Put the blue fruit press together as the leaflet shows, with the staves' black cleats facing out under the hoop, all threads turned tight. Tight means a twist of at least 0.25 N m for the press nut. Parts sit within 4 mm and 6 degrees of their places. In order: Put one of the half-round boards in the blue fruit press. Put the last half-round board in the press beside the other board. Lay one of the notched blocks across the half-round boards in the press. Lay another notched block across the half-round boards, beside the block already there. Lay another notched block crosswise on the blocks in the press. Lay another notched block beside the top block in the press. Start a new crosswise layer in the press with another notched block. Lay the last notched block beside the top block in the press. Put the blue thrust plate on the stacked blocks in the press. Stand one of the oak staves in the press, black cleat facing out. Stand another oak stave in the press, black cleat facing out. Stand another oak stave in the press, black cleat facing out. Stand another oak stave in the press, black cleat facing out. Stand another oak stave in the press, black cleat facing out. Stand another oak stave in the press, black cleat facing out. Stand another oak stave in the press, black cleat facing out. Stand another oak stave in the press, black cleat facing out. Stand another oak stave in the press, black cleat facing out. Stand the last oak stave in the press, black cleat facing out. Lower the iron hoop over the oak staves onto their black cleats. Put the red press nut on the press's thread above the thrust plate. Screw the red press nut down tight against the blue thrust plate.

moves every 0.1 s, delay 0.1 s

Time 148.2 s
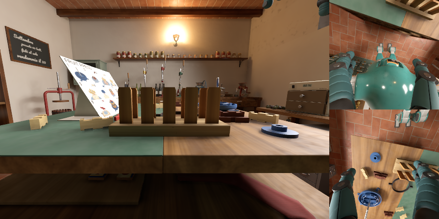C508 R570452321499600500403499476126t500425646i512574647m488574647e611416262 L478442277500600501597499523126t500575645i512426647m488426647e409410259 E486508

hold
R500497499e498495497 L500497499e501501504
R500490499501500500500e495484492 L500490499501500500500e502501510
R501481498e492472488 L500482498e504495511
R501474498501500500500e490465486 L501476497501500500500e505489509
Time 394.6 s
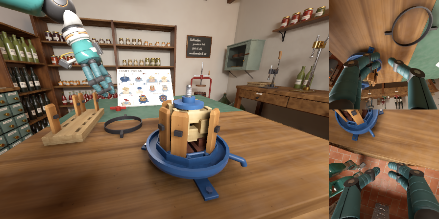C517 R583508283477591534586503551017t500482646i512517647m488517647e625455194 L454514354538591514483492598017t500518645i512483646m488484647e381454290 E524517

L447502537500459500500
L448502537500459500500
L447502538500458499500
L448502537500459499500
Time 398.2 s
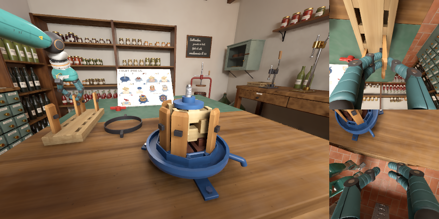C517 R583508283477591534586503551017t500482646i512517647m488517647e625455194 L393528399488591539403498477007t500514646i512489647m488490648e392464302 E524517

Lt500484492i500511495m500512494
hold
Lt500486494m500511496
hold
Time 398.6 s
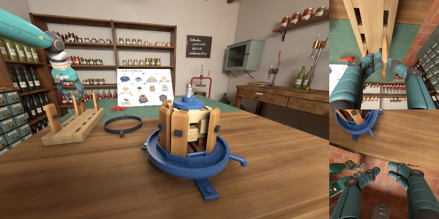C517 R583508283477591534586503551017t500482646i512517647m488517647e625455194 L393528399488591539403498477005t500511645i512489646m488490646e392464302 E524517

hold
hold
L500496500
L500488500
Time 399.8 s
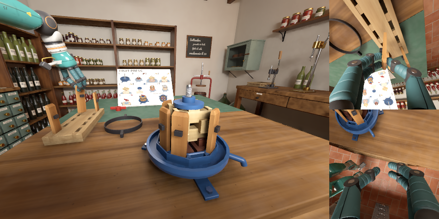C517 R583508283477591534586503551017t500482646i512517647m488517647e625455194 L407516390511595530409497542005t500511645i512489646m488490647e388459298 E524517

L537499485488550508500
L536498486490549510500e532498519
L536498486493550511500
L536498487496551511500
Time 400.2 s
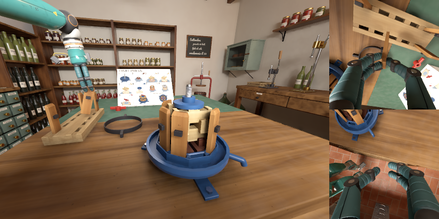C517 R583508283477591534586503551017t500482646i512517647m488517647e625455194 L423515382510599505463499593005t500511645i512489646m488490647e399460305 E524517

L536500488499551508500
L536499489500551504500
L535498490500551502500
L536498491500551500500
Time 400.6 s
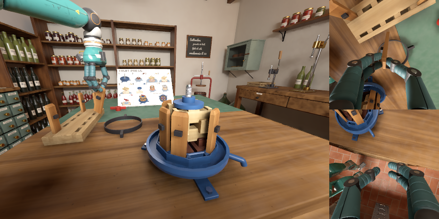C517 R583508283477591534586503551017t500482646i512517647m488517647e625455194 L438515377500600500538500593005t500511645i512489646m488490647e406459309 E524517

L536498491500552499500
L536499492500552499500
L536499493500551499500
L537499493500551499500
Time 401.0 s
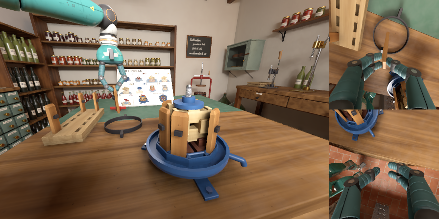C517 R583508283477591534586503551017t500482646i512517647m488517647e625455194 L454514373500600500592500538005t500511645i512489646m488490647e411459311 E524517

L536499493500551499500e519498506
L535499493500551500500
L534499493499551500500
L534500492497552501500
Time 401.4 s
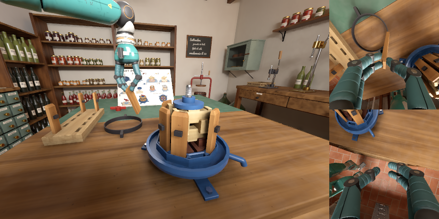C517 R583508283477591534586503551017t500482646i512517647m488517647e625455194 L470514370500600500593500463004t500511645i512489646m488490647e419459313 E524517

L535499493496551503500
L536499493495551506500
L537499492495551510500
L539499491496550513500
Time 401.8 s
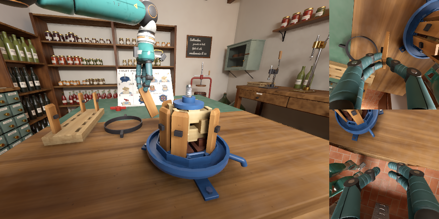C517 R583508283477591534586503551017t500482646i512517647m488517647e625455194 L485514366490599497541501409004t500511645i512489646m488490647e434460316 E524517

L543499491498549514500
L549499491501550514500
L555498490504548512500
L561497489505545509500
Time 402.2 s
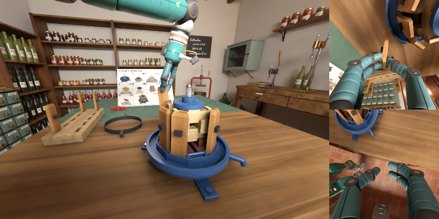C517 R583508283477591534586503551017t500482646i512517647m488517647e625455194 L504513363471595511467501406004t500511645i512489646m488490647e457459313 E524517

L562497485504539506500
L558498477503533503500
L546500470502524501500
L533501465501516500500
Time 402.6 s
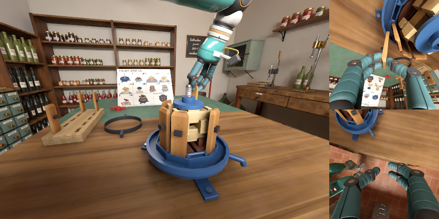C517 R583508283477591534586503551017t500482646i512517647m488517647e625455194 L530512354475591532422501437004t500511645i512489646m488490647e474458307 E524517

L519501469500510499500
L510501475500506499500
L504501485
L502500493
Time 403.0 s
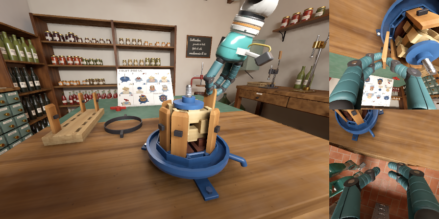C517 R583508283477591534586503551017t500482646i512517647m488517647e625455194 L538512342481591536414502448004t500511645i512489646m488490647e476456306 E524517

L501500498499500500500
hold
hold
hold
hold
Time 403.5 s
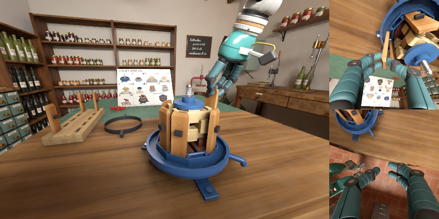C517 R583508283477591534586503551017t500482646i512517647m488517647e625456194 L538512341481591535414502448004t500511645i512489646m488490647e476456306 E524517

hold
L497501499500501500500
L494501498500503501500
L493501498501503501500
L494502498501503501500
L496505499
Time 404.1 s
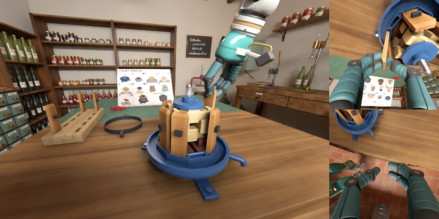C517 R583508283477591534586503551017t500482646i512517647m488517647e625455194 L536513340481591537413501451004t500511645i512489646m488490647e473456307 E524517

L499508500
L500509500
L500509500
L500507500
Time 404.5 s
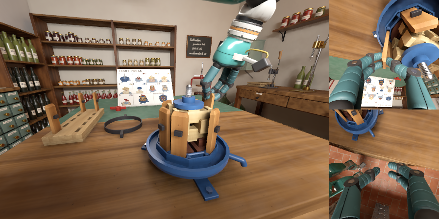C517 R583508283477591534586503551017t500482646i512517647m488517647e625455194 L535516340481591537412501452004t500511645i512489646m488490647e472457308 E524517

L500505499
L498503499
L497502498
L496501498
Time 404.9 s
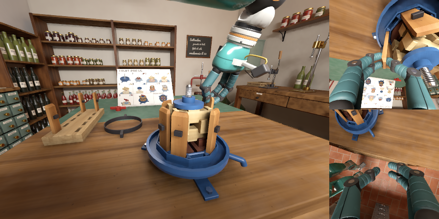C517 R583508283477591534586503551017t500482646i512517647m488517647e625455194 L535518340481591537412501452005t500511645i512489646m488490647e471458308 E524517

L496500498
L496500498
L497501498
hold
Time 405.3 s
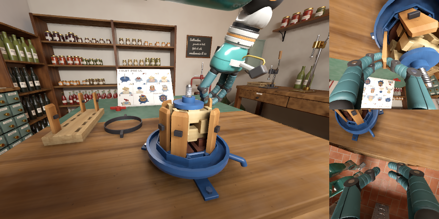C517 R583508283477591534586503551017t500482646i512517647m488517647e625455194 L534519339481591537412501452005t500511645i512489646m488490646e470458309 E524517

hold
hold
L500500500501500500500
L500500500502501500500
L501503500500501503500
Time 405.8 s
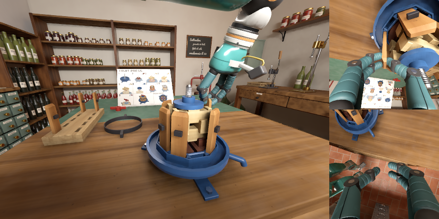C517 R583508283477591534586503551017t500482646i512517647m488517647e625456194 L533519339481591538412502452005t500511645i512489646m488490646e469458309 E524517

L502506500497500507500
L502507501496500508500
L502505501496500506500
L501503500498500504500
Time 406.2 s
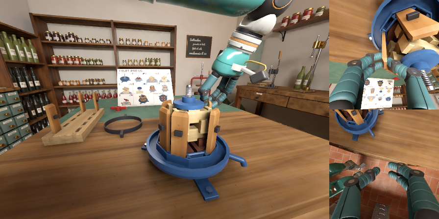C517 R583508283477591534586503551017t500482646i512517647m488517647e625455194 L534521339475590535412494453005t500512645i512489646m488490646e474460307 E524517

L499502500
hold
L499502501
hold
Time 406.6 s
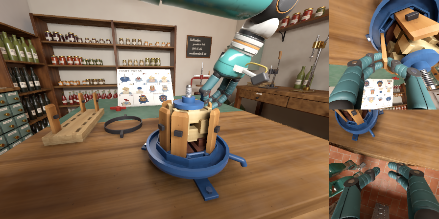C517 R583508283477591534586503551017t500482646i512517647m488517647e625456194 L534521339472590534412490453005t500512645i512489646m488491646e477461306 E524517

hold
Lt500493497i500505498m500505498
L500501501t500499500i500501500m500501500
L501501501t500501500i500499500m500498500
L502501502t500502500i500497500m500497500
L501500502t500503499i500496500m500496500
L501496501t500504500i500496500m500496500
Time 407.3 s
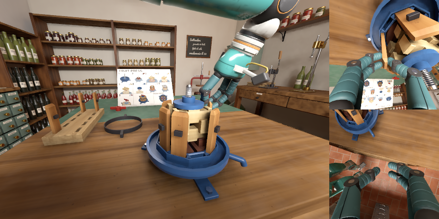C517 R583508283477591534586503551017t500482646i512517647m488517647e625456194 L534522339471590534412490453009t500514646i512488646m488489646e478461306 E524517

L501489500500500499500t500503500m500496500
L499481500499498499500m500497500
L489473504499488499500
L479468508498475499500
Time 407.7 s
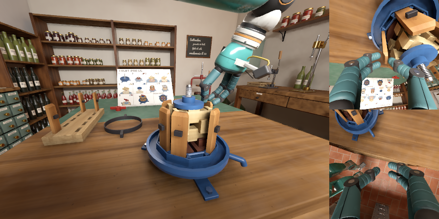C517 R583508283477591534586503551017t500482646i512517647m488517647e625455194 L534517339472590533413490452016t500517646i512484646m488485646e477458306 E524517

L468467510497462497500i500499500m500499500e493479499
L460473510497454496500e486477502
L455480509498450495500e477480506
L454490506499448495500e466488511
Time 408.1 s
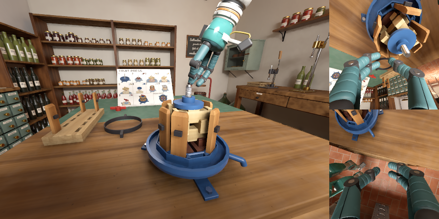C517 R583508283477591534586503551017t500482646i512517647m488517647e625455194 L521504343464592512448491415017t500518646i512483646m488483646e473450306 E524517

L453496504500448495500
L453504502500448495500
L454505501502448495500
L455507500503448496500
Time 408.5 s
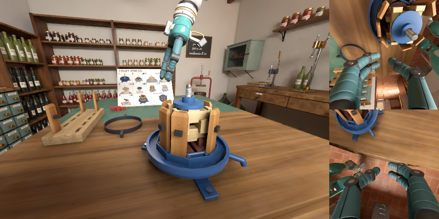C517 R583508283477591534586503551017t500482646i512517647m488517647e625455194 L501502344474595485522491403017t500518646i512483646m488483646e454447311 E524517

L457508499504448497500e437495498
L458508500504447498500e438493492
L460506502505448498500e440497488
L460507503505448499500
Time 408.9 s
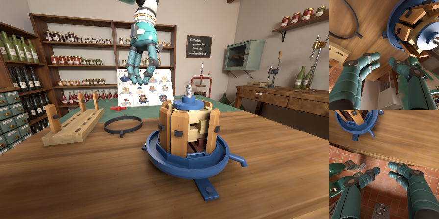C517 R583508283477591534586503551017t500482646i512517647m488517647e625455194 L483505344495597478584492447017t500518646i512483646m488483646e426445311 E524517

L462504504506447501500
L463505504505448502500
L465504505505448503500
L464505505505447504500
